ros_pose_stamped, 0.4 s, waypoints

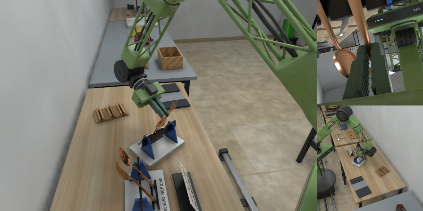R 621 129 143, -87 9 -48, -10 -99 0, 6. Base. Camera 247 581 582, 56 -62 -55, -74 -67 -1
pose: {position: {x: 0.6208, y: 0.1293, z: 0.1433}, orientation: {x: -0.860, y: 0.043, z: 0.507, w: 0.027}}
gripper: {position: 0.0063}
base: {forward: 0.0000, left: 0.0000, turn_left: 0.000}

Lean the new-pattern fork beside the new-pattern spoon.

pose: {position: {x: 0.6170, y: 0.1306, z: 0.1294}, orientation: {x: -0.859, y: 0.041, z: 0.510, w: 0.027}}
gripper: {position: 0.0000}
